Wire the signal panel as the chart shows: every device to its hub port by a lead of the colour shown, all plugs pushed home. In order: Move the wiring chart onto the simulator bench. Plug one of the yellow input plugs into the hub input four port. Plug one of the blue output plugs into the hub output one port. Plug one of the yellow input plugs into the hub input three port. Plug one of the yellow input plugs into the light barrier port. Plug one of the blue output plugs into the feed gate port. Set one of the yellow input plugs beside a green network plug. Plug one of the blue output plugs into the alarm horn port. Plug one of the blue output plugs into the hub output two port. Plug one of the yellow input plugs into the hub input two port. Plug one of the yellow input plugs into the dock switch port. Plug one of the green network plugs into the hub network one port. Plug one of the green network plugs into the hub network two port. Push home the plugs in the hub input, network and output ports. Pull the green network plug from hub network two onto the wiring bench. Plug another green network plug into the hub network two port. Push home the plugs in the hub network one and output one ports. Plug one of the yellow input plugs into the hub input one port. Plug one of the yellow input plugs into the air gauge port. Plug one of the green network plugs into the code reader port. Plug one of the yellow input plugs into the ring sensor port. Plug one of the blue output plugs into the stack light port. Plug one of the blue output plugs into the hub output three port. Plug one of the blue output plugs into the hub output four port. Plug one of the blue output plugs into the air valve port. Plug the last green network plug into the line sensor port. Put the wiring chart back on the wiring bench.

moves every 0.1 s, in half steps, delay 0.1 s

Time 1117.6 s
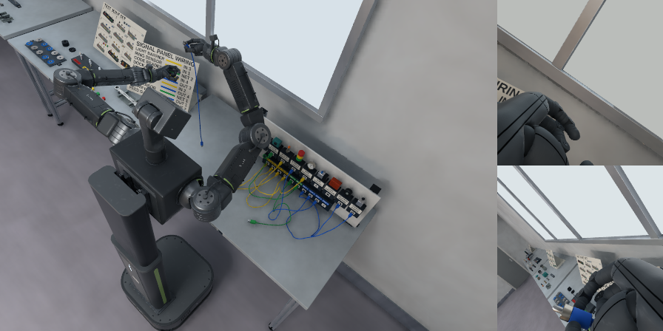C552 R461682525402520502506516599004t515525591i517546593m505538553r492536547l482535543e531717448 L449749566596526490490500401014t514479591i514442591m505463562r492467556l482467550e352718498

hold
hold
hold
hold
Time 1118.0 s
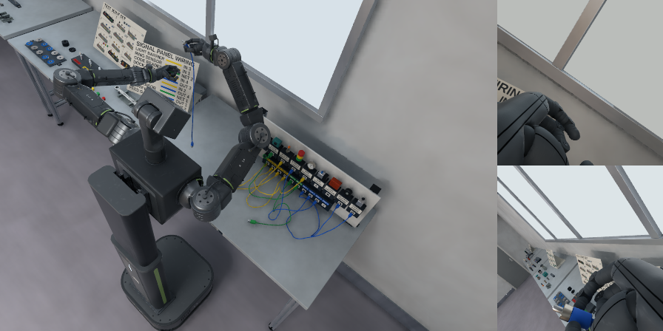C552 R460682525402520502505516599004t515525591i517546593m505538553r492536547l482535543e531717448 L448749566596526490490500401014t514479591i514442591m505463562r492467556l482467550e352718498

Rt502506497
hold
hold
hold
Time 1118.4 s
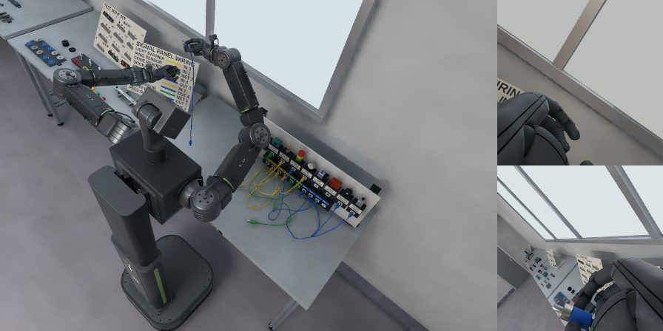C552 R460682525402520502506516599004t516525591i517546593m505538553r492536547l482535543e531717448 L448749566596526490490500401014t514479591i514442591m505463562r492467556l482467550e352718498

hold
hold
hold
hold
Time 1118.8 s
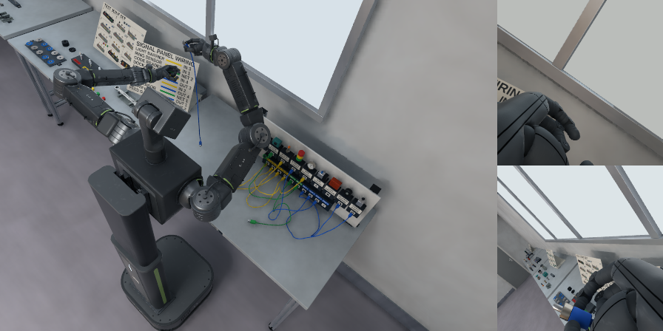C552 R460682525402520502505516599004t517525591i517546593m505538553r492536547l482535543e531717448 L448749566596526490490500401014t514479591i514442591m505463562r492467556l482467550e352718498

hold
hold
hold
hold
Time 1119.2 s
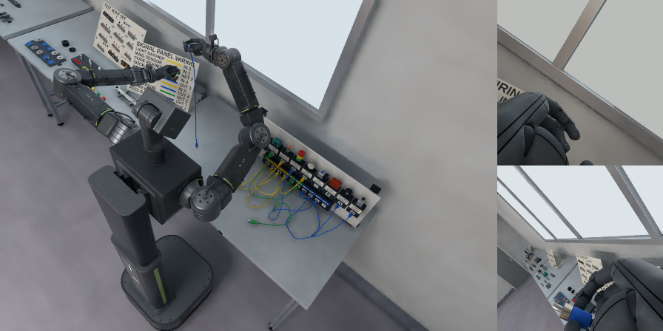C552 R460682525402520502506516599004t517525591i517546593m505538553r492536547l482535543e531717448 L448749566596526490490500401014t514479591i514442591m505463562r492467556l482467550e352718498

hold
hold
hold
hold
